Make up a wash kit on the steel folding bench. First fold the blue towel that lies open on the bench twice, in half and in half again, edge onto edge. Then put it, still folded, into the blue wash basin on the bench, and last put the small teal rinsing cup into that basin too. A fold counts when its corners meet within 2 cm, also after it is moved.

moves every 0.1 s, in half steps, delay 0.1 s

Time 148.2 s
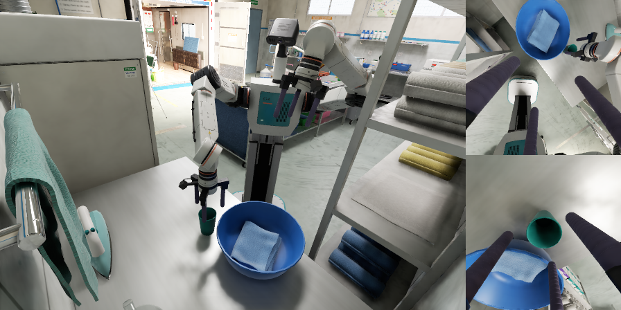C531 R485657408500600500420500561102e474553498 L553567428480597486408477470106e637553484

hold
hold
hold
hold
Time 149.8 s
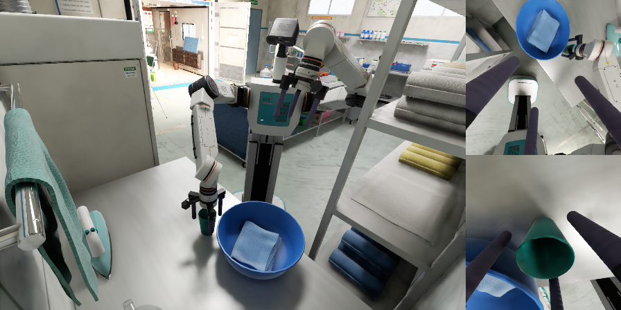C531 R485674408499600500404500529106e472563495 L553567427481597486408477469106e637553484

hold
R501498503500500500482
hold
hold
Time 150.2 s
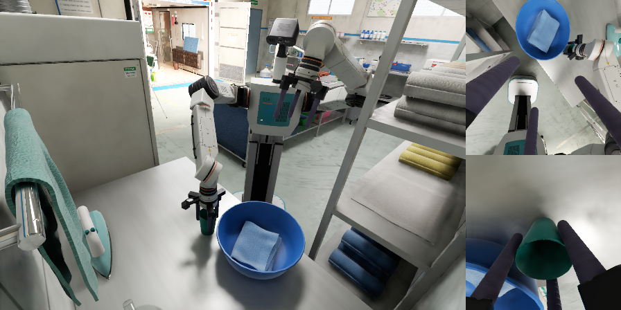C531 R485674408499600500404499529069e472563495 L553567427481597486408477469106e637553484

hold
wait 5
Re497514497
Re487522499
Re483526499
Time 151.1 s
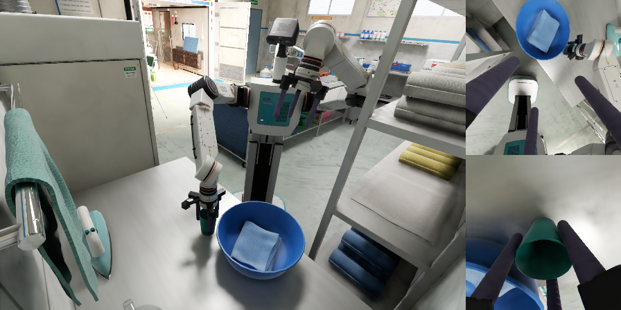C531 R485674408500600500404500529069e472564495 L553567427481597486408477469106e637553484

Re483528499
Re485526500
R501482503e486518503 L503498503
R501460503e491500505
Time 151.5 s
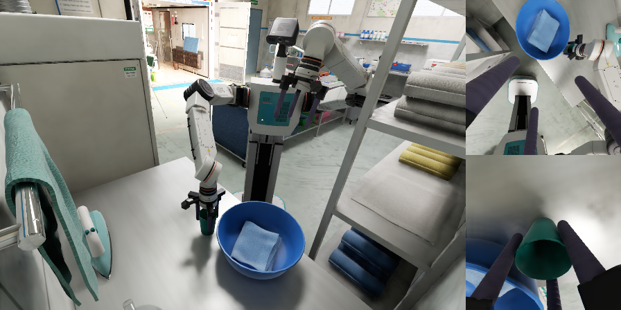C531 R485673408500600500404499529069e467567496 L553567427481597486408477469106e638553484

R503436503
R503418503500502500500
R503410503
R503410503500500500500
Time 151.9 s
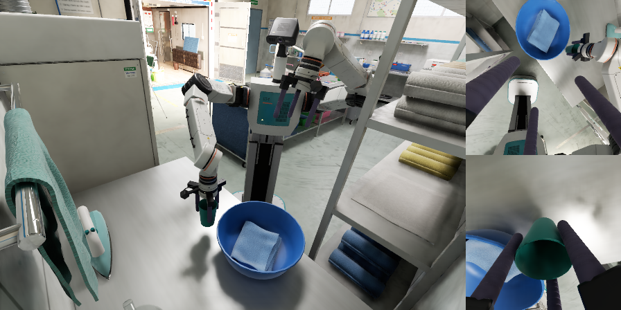C531 R485661408500600500404500529069e464563499 L553567427481597486408477469106e638553484

R515414500500498500500
R535422495500494500500
R562446491500490500500
R588474487500486500500
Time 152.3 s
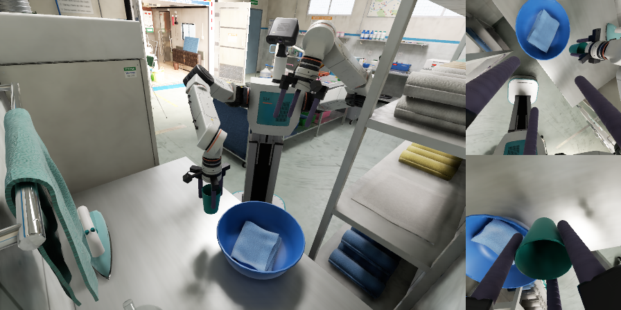C531 R490641407500600499404500527069e466554502 L552567427481597486408477469106e638553484

R604494485502484501500
R606500484500484500500
R606500486500484500500
R603500487500484500500
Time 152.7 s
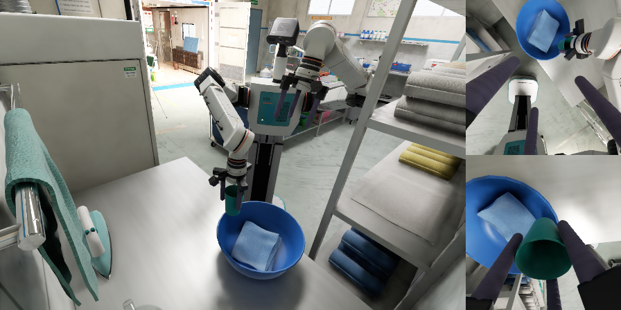C531 R512640403500600500401500515069e478555496 L553568427481597486408477469106e637553484

R604500485498484499500
R604500485498484499500
R601504486498484499500
R597512486500484500500
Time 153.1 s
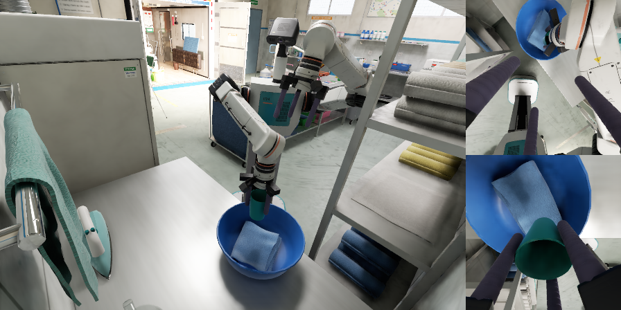C531 R535641400500600500400500503069e494559490 L553567427481597486408477469106e638553484

R574532490500488500500
R543554496498494499500
R515566500
R501568503
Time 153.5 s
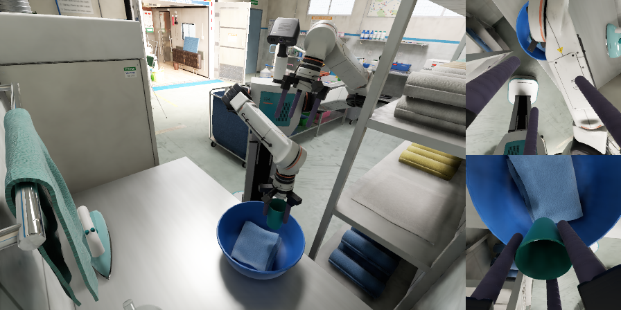C531 R549648397500600500400500495069e508568487 L553567427480597486408477469106e638553484

R497562503
R497550503
R498532504
hold
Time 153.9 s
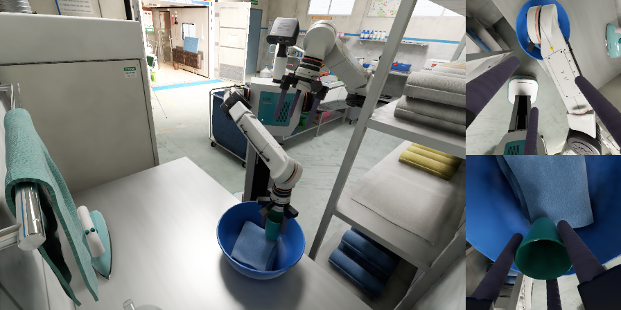C531 R549663397500600500400500495069e508575485 L553567427480597486408477469106e638553484

hold
hold
R500498504
hold
R500498506
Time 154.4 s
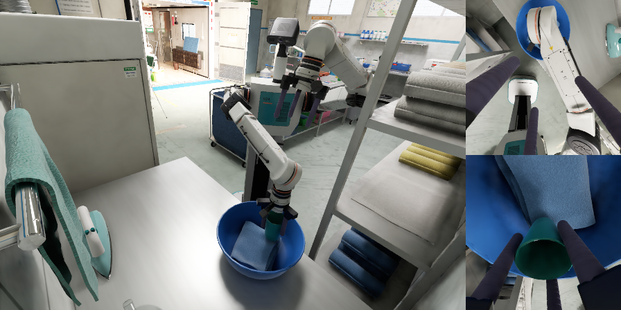C531 R549664397500600500400500495069e508576485 L553567427480597486408477469106e638553484

R498498506
hold
hold
hold
R500500504
